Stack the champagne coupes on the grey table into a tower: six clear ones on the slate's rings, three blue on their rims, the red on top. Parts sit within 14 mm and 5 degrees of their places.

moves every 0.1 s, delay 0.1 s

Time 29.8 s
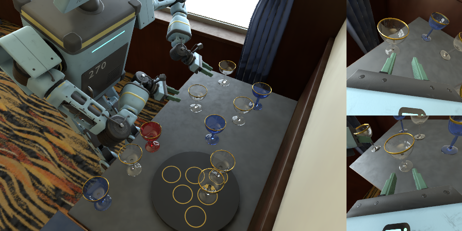C548 R509706468584553510512501401044e447673387 L554703514584554495494500400044e504628580

L502508520
hold
L500501502
hold
hold
R508506501499500500500
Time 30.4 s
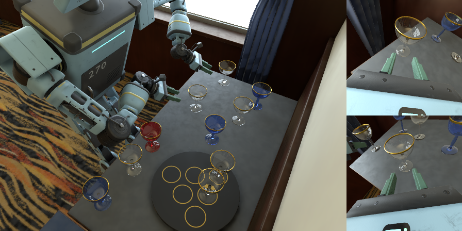C548 R509706468584553510512501401044e447673387 L555707525584554498498500400044e504625581

R516512503
R524517504
R530520505
R532521505
R531520504
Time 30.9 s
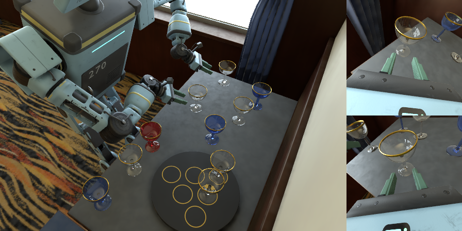C548 R519713469584553510511500401044e448673392 L555707525584554499499500400044e504625581

R526516503
R521513503
R517511502
R513508501500500500464
R507504501
